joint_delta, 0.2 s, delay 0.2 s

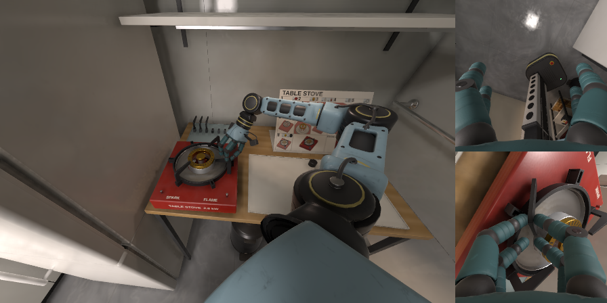R joints 78 95 -84 104 120 -72 -77, 406 -380 963, 13 52 -85, 15 84 53, 5, tips 19 -10 131, 19 11 131, -19 12 131, -19 -11 131. L joints 77 141 -46 133 -61 110 -34, 156 459 1133, -5 7 -100, 83 -55 -8, 112, tips 19 66 131, 19 -66 131, -19 -66 131, -19 66 131. Torso joints 695. Base. Head -47 43. Camera 107 -61 1400, 49 -53 -69, -74 -68 0

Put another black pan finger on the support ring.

R500500500500500500500495t500501500i500499500m500492500r500506500 B500500500
